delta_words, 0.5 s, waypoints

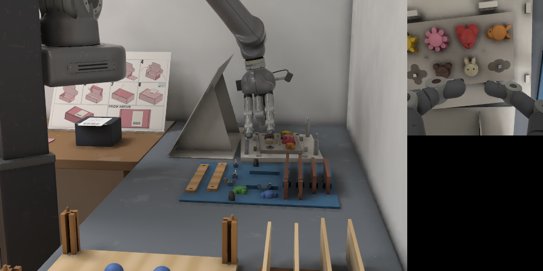R 182 375 1690, 17 98 -4, -22 0 -98, 24, tips 0 -25 158, 30 124 157, 0 23 160, -30 123 159. Base. Camera 453, 0 23 97, 100 1 0

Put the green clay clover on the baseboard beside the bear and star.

R left 36 down 12 near 136 tipaway 8 cw 30 tipleft 4t500500500i500500500m500500500r500503497 B500500500
